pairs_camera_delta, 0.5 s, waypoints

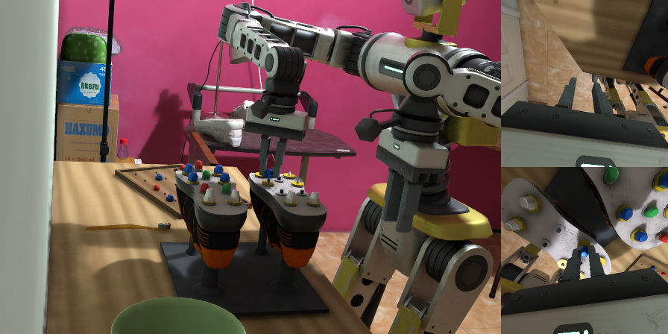R 38 6 1232, -12 95 29, -97 -18 19, 16. L 211 74 908, -12 95 29, -26 -31 92, 30. Base. Camera 1350, 12 -95 -28

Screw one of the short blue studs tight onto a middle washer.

R: position x=-1 y=+8 z=+2 grip=-6 | L: position x=+1 y=+0 z=+0 | base forward=+0 left=+0 turn_left=+0.0
